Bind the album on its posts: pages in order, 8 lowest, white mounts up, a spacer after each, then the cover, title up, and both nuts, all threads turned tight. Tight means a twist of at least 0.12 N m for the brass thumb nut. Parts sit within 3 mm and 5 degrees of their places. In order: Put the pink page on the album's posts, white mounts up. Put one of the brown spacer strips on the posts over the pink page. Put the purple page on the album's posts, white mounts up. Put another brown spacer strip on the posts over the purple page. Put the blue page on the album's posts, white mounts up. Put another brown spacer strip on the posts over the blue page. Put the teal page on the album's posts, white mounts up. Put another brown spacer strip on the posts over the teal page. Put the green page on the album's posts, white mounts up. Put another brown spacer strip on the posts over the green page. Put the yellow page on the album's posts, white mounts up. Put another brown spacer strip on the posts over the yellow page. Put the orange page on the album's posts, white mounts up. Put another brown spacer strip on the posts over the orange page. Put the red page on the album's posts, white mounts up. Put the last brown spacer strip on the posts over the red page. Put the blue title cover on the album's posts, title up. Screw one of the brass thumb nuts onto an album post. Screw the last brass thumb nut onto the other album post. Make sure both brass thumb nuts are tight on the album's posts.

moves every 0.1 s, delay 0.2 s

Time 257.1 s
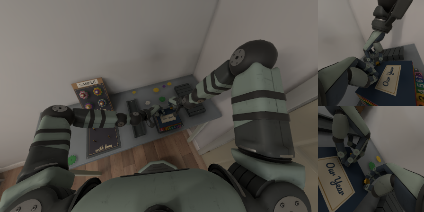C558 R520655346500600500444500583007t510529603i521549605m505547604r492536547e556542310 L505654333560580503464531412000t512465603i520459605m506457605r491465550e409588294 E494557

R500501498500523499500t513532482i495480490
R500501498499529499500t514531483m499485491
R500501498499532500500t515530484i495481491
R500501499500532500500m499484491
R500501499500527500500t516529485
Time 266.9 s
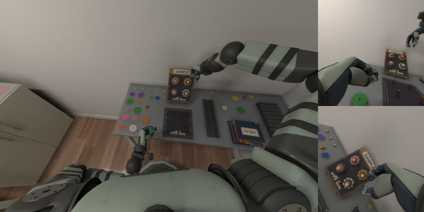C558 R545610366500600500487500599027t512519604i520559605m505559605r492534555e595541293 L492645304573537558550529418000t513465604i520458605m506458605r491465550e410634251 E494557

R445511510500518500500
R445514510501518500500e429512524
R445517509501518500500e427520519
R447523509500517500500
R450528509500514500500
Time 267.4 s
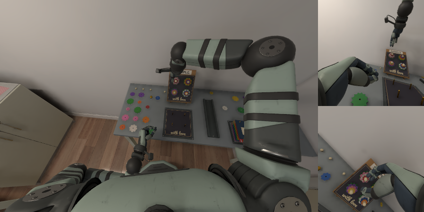C558 R516615373501600500519500598028t512519604i520559605m505559605r492534555e561539308 L492645304573537558550529418000t513465604i520458605m506458605r491465550e411634250 E494557

R454533508501509500500
R460537507501504500500
R467543506
R474546505
R485534503
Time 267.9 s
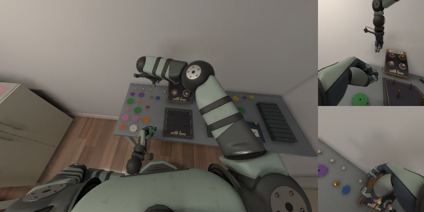C558 R492632377501600500536500593028t512519604i520559605m505559605r492534555e527556310 L492645304573537558550529418000t513465604i520458605m506458605r491465550e411634250 E494557

R494519501
R500510500501501500500
R500510499
R497509499501499501500
R488504502502497503500e491520493
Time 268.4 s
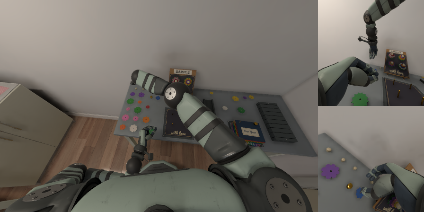C558 R486646379501600500537500593028t512519604i520559605m505559605r492534555e514572306 L492645304573537558550529418000t513465604i520458605m506458605r491465550e411634250 E494557

R492505502502498502500e489525491
R508514497499502498500e491522490
R509515496e496514495
R505514497499501499500e500509498
R501517498e504510500
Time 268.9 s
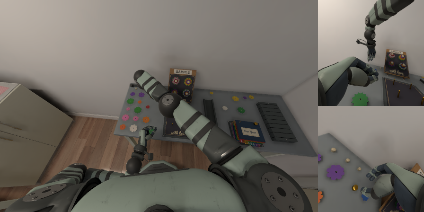C558 R484651380500600501536499593028t512519604i520559605m505559605r492534555e510582302 L492645304573537558550529418000t513465604i520458605m506458605r491465550e411634250 E494557

R501523498e507514502
R501517499500500500500e506511502
R502507499e504505501
hold
hold
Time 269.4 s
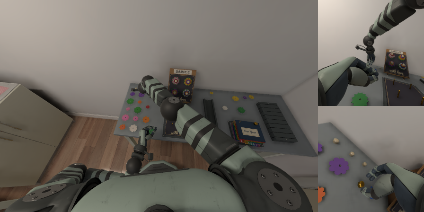C558 R484660379501600500536500593028t512519604i520559605m505559605r492534555e511587302 L492645304573537558550529418000t513465604i520458605m506458605r491465550e411634250 E494557

hold
hold
R501503498
R502507498e505507502
R502512498e508511502
R503514499e509513502
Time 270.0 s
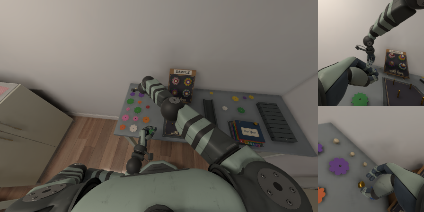C558 R484661380501600500536499593028t512519604i520559605m505559605r492534555e512588302 L492645304573537558550529418000t513465604i520458605m506458605r491465550e411634250 E494557

R502510498e507510501
R502504498
R501500498
hold
R501499498
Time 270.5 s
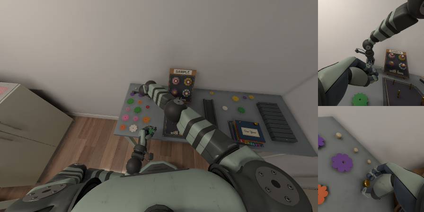C558 R484666379501600500536500593028t512519604i520559605m505559605r492534555e515592303 L492645304573537558550529418000t513465604i520458605m506458605r491465550e411634250 E494557

Rt500501500i500498500m500498500
Rt500505500i500495500m500495500
Ri500495500
Rt500504500i500494500m500495500
Rt500504500i500494500m500495500
Ri500494500m500495500
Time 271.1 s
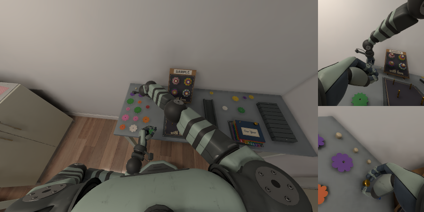C558 R484666380501600500536500593021t512522604i520556606m505556605r492534555e515593303 L492645304573537558550529418000t513465604i520458605m506458605r491465550e411634250 E494557

Rt500504500i500494500m500495500
Rt500501500i499498500m500499500
Rt501507498i499496498m500498498r500500499
Rt501513496i498494497m500495497r500500497
Rt502517495i499492497m500493497
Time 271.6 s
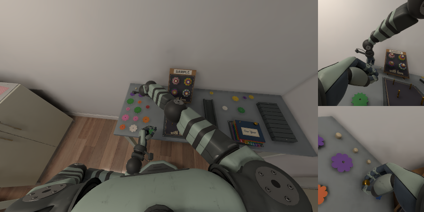C558 R484666380501600500536499593013t512524605i520550606m505551606r492534555e515593303 L492645304573537558550529418000t513465604i520458605m506458605r491465550e411634251 E494557

Rt502515495
Rt502515495i499491497r500500498
Rr500500498
Rr500500498
R501498498
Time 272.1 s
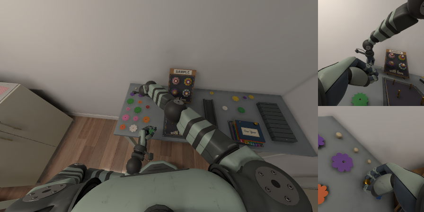C558 R484666380501600500536500593010t513527604i521550605m505550605r492534552e515593303 L492645304573537558550529418000t513465604i520458605m506458605r491465550e411634251 E494557

R501496498m499493497r500500498e508502504
R501488499e514500508
R503481499e515496509
R502478499501500500500m500493497r500501498e510492508
R502481498e506492506
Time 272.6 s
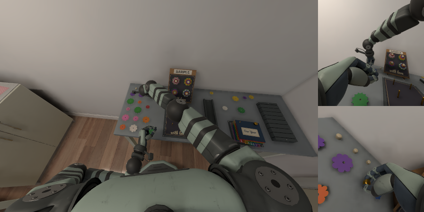C558 R484665379501600500536500593010t513527604i521550605m505550605r492534549e518593304 L492645304573537558550529418000t513465604i520458605m506458605r491465550e411634250 E494557

R501488498
hold
Ri497491497r500501499
hold
hold
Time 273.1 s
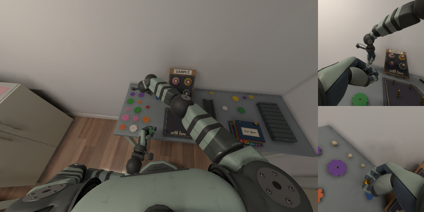C558 R484658380501600501536499593010t513527604i521550605m505550605r492535547e521590307 L492645304573537558550529418000t513465604i520458605m506458605r491465550e411634250 E494557

hold
R502499498
R503499497
hold
hold
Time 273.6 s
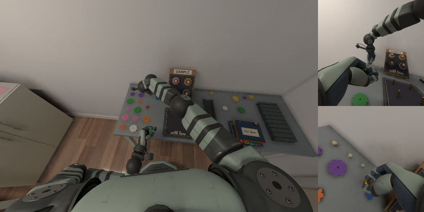C558 R484658379501600501536499593010t513527604i520550606m505550605r492536546e521590307 L492645304573537558550529418000t513465604i520458605m506458605r491465550e411634250 E494557

hold
R503496495500496501500t500514495
R505492490500492501500
R509489484500487500500
R510486479500483500500
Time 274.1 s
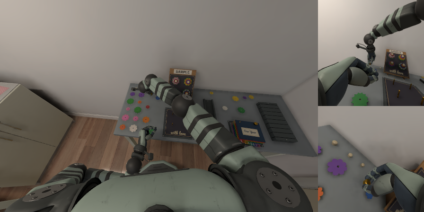C558 R484657379500600501534499594010t513527604i520550606m505550605r492536546e524591308 L492645304573537558550529418000t513465604i520458605m506458605r491465550e411634250 E494557

R510484477500480500500
R509484476500479501500
R509484476500480500500
R510485476500480500500
R509485477500480500500e533501498
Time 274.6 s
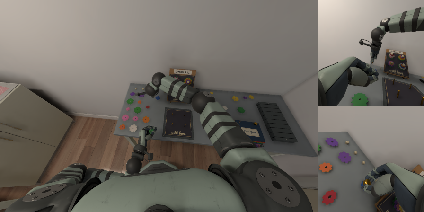C558 R488651369500600501505499600010t512527604i520550606m505550605r492536546e546592313 L492645304573537557550529418000t513465604i520458605m506458605r491465550e411634250 E494557

R509486477499481500500
R509486477499481500500
R509485478500480500500
R509486477500480501500
R509487476500480501500
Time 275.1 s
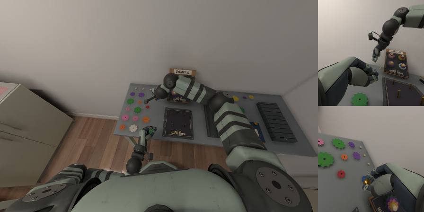C558 R493644357500600500470500595010t512527604i520550606m505550605r492536546e563592312 L492645304573537557550529418000t513465604i520458605m506458605r491465550e411634250 E494557

R510489475499480500500
R509491477500482500500e522500492
R507496481500485500500e517504492
R505502487499489500500
R503502493499494500500
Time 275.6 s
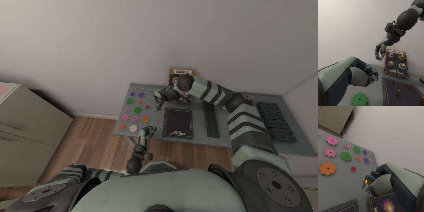C558 R498638345499600501438499579010t512527604i520550606m505550605r492536546e578590308 L492645304573537557550529418000t513465604i520458605m506458605r491465550e411634251 E494557

hold
hold
R500499500500500500500
hold
R500499499
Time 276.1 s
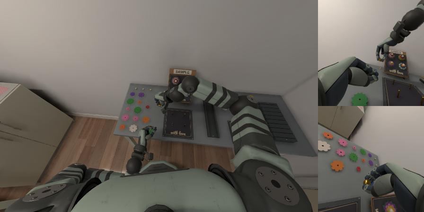C558 R499639342499600500430500572010t512527604i520550606m505550605r492536546e581591307 L492645304573537558550529418000t513465604i520458605m506458605r491465550e411634251 E494557

hold
B500494495
B500484487
B499472477
B499461468
B498451460
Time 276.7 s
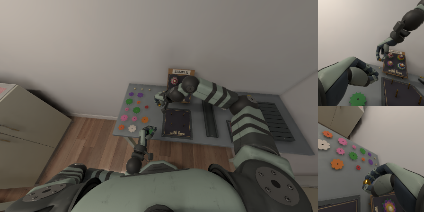C558 R500639342500600500430500572010t512527604i520550606m505550605r492536546e583591307 L493645304573537557550528418000t513465604i520458605m506458605r491465550e413634251 E494557

B498444453
B497439449
B496436446
B496434445
B496435445
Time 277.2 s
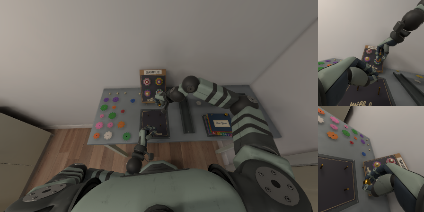C558 R499639341499600500430500572010t512527604i520550606m505550605r492536546e581591306 L492645304573537557550529418000t513465604i520458605m506458605r491465550e411634250 E494557

B497438448
B497444453
B498451459
B499460467
B499470475
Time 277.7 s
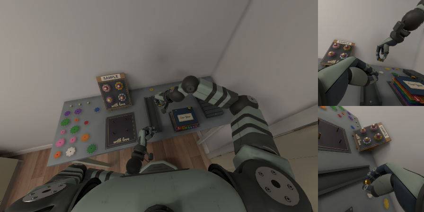C558 R499639341499600500430499572010t512527604i520550606m505550605r492536546e580591306 L491645304573537558550529418000t513465604i520458605m506458605r491465550e409634250 E494557

B500481484
hold
hold
hold
hold
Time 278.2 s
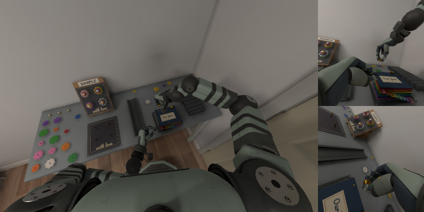C558 R498639342499600500430499572010t512527604i520550606m505550605r492536546e579591307 L491645304573537558550529418000t513465604i520458605m506458605r491465550e409634250 E494557

hold
hold
Rt500514496
hold
hold
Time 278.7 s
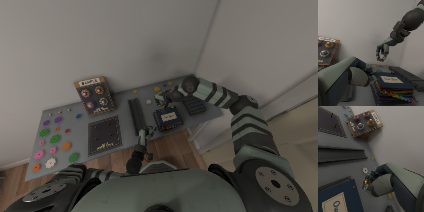C558 R499639342499600500430500572010t512527604i520550606m505550605r492536546e581591307 L492645304573537558550529418000t513465604i520458605m506458605r491465550e410634251 E494557

hold
R500501499 L501499501
R500511498 L505499509e503501502
R500521498500499499500 L510500520e508503503
R500523498501496499500 L516503533e514505505
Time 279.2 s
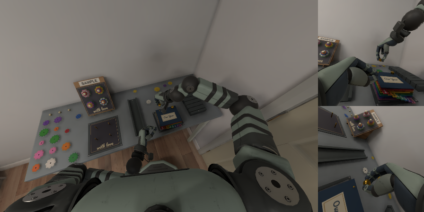C558 R499639342499600500430500572010t511527604i520549605m505550605r492536546e581591307 L492645305573537558550529418000t513465604i520458605m506458605r491465550e411634251 E494557

R500517499501492500500 L520507541499500500500e518504514
R501510499500488500500 L518513536e518502517
R500504499500483500500 L513517525
R499501499500472500500 L506516512
R500499499500462500500e498492504 L501511503
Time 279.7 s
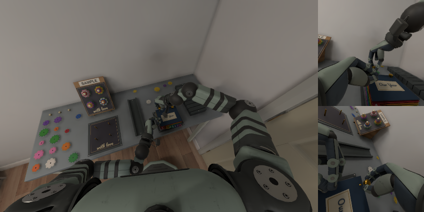C558 R499648341500600500423500564010t511527604i520549605m505550605r492536546e582595304 L500648321573537557550528418000t513465604i520458605m506458605r491465550e418636255 E494557

R500498499500456500500 L500509499
R500499499500452500500 L500509498
R500499500500449500500e463479520 L499507498
R499499499499449501500t502515495m500494497 L499505499
R499499498499459501500 L499505499499500501500
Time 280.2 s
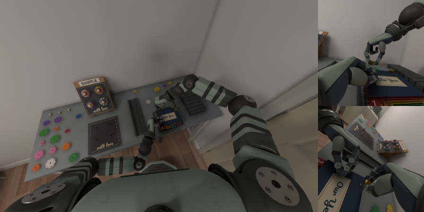C558 R499649342500600500400500502010t511527604i520549605m505550605r492536546e578590308 L502655324573537557550528418000t513465604i520458605m506458605r491465550e420636257 E494557

R500498500500471500500
R501500500500477500500
R499500500500478500500e457480503
R498500500500477500500
R499499500501475500500
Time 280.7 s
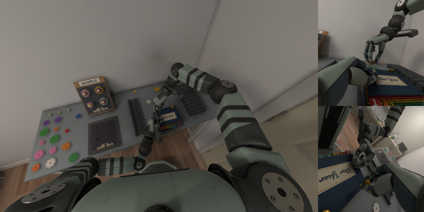C558 R500648342500600500420499440010t511527604i520549605m505550605r492536546e556579316 L502655324573537557550528418000t513465604i520458605m506457606r491465550e421636257 E494557

R501499499500473500500
R503500499500472500500
R502500499500468500500
R502500499500458500500
R501500499500451500500
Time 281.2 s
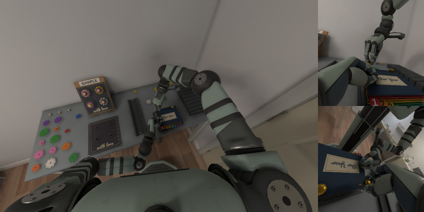C558 R499648343499600500456500410010t511527604i520549605m505550605r492536546e536567315 L502655324573537557550528418000t513465604i520458605m506457606r491465550e421636257 E494557

R501500500500448500500
R501500500500453500500
R501499500500462500500t503514495
R501499499500476501500
R501500499500489501500
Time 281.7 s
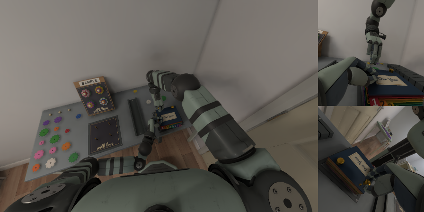C558 R500648343500600500536500407010t511527604i520549605m505550605r492536546e519566309 L502655324573536557550528418000t513465604i520458605m506457606r491465550e421636257 E494557

hold
hold
hold
hold
hold
R500500500
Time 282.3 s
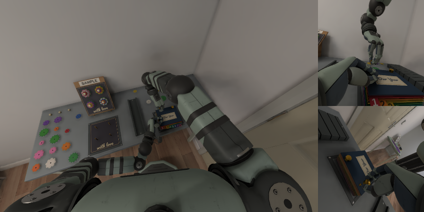C558 R500648343500600500556500417010t513527604i520550606m505550605r492536546e515566307 L502655324573537557550528418000t513465604i520458605m506457606r491465550e421636257 E494557

hold
hold
R501500500
hold
hold
R501502499
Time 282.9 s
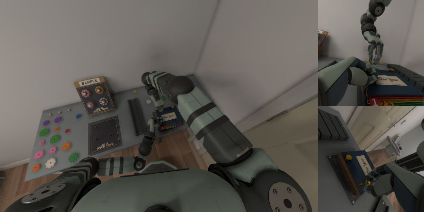C558 R500648343500600500556500417010t513527604i520550606m505550605r492536546e515566307 L502655324573537557550528418000t513465604i520458605m506457606r491465550e421636257 E494557

R501506499500499500500
R502510498501499500500 L500505499
R501511498 L499506499
R501509499t500514495m500494498e502512503
R501507500e504512503
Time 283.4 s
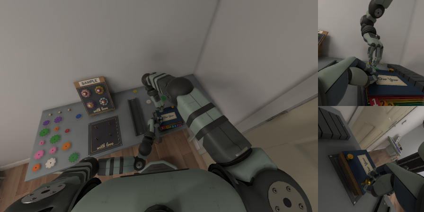C558 R500651343500600500556500417010t513527604i520550606m505550605r492536546e515568307 L502655324573536557550528418000t513465604i520458605m506457606r491465550e421636257 E494557

R501506500e503510502
R501505499500503500500e504509502
R500503499500514500500e513511506
R500502499500527501500
R500502500500540501500e531508512 L500505500
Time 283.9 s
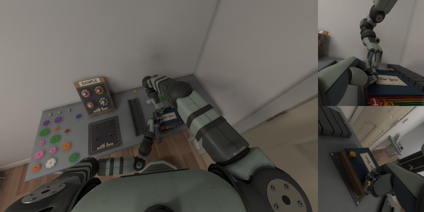C557 R500654343500600501555500417010t512527604i520549605m505550605r492536546e516572308 L502655324573536557550528418000t513465604i520458605m506457606r491465550e421637257 E494557

R500502500500550500500
R500502500499554500500
R499502500500554500500t503514495
R499502501500554500500
R500501501500555500500
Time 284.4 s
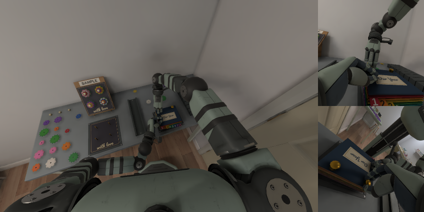C557 R500655343501600500487500401010t511527604i520549605m505550605r492536546e531572314 L502655325573536558550528418000t513465604i520458605m506457606r491465550e421636257 E494557

R500501501500555500500
R500501501500555500500e545481499
R501501501501554500500
R501501501501552499500
R501501501500542499500
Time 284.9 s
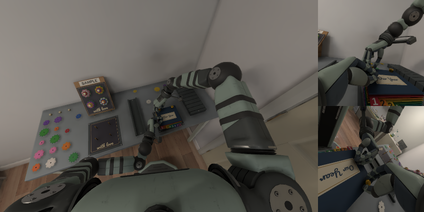C557 R500655343500600499411500454010t511526604i520548605m505550605r492536546e552560316 L502655325573536558550528418000t513465604i520458605m506456606r491465550e420636257 E494557

R502501501500531500500
R502501501500517500500
hold
Rt503514496
hold
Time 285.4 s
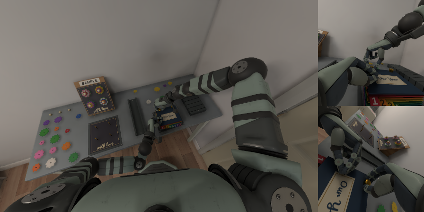C557 R500655343500600499402500517010t511527604i520549605m505550605r492536546e564556314 L502655325573536558550528418000t513465604i520458605m506456606r491465550e421636257 E494557

R502501500501502499500t504517495i498491497m500492497
R502501500501509499500t504520493i498489496m500491496
R501501500500519499500t504521492i498489495m500490495
R501501500500529499500t503520492e505501499
R501501500500537499500
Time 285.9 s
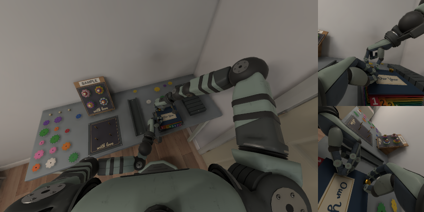C557 R500655343500600500403500523010t512527604i520549605m505550605r492536546e564555313 L502655325573536558550528418000t513465604i520458605m506456606r491465550e421636257 E494557

R502501499500538500500
R501501499500537500500
R501501499500534499500
R501501499500532499500
R501501499500531500500
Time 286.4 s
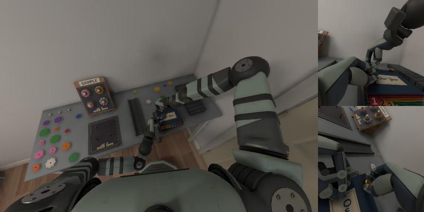C557 R500655343499600500434500575009t512528604i521549605m505550605r492536546e563554313 L502655324573536557550528418000t513465604i520458605m506456606r491465550e421636257 E494557

R501501499499531500500e473507503
R501501499499530500500
R501501499500530499500
R501501499500531499500
R501501499499533500500
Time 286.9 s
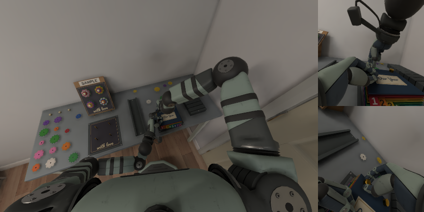C557 R500655343499600500483500599009t512528604i521549605m505550605r492536546e550556315 L502655324573536557550528418000t513465604i520458605m506456606r491465550e421636257 E494557

R501502499499536500500e460509494
R501502498499539500500e451502488
R501502498499543499500t505520492e449502484
R501502498499545499500e452507482
R501502498500540500500e463508484
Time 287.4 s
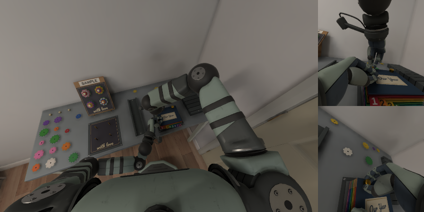C557 R500655343499600500543501590009t512528604i521549605m505551605r492536546e530559312 L502655324573536557550528418000t513465604i520458605m506456606r491465550e421636257 E494557

R501502498500531500500
R501502498499518500500
hold
hold
hold
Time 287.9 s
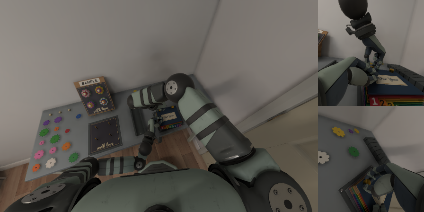C558 R500655343500600501587500550009t512528604i521549605m505551605r492536546e514563306 L502655324573536557550528418000t513465604i520458605m506456606r491465550e421637257 E494557

R501501498t503510497i498494498m500494498
R501500498t499500500i500499500m500499500
Rt500499500i500501500m500501500
hold
R500500499500498500500t499500500i500501500m500501500
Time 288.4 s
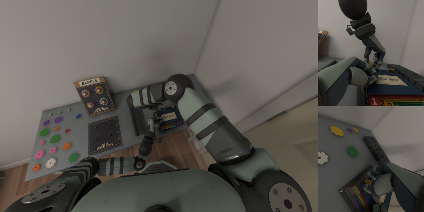C558 R500655343500600500587500549011t513527604i521550605m506551605r492536546e514563306 L502655324573536557550528418000t513465604i520458605m506456606r491465550e421637257 E494557

R500500499500494500500t499499500m500501500
R501500499499481501500t499495500i500505500m500506500
R501500500499468501500t499492500i499508499m500508499r500499504
R501500500500459501500i498509499
R501499500500457501500t500497500i498506500m500503500r500499504e531482510
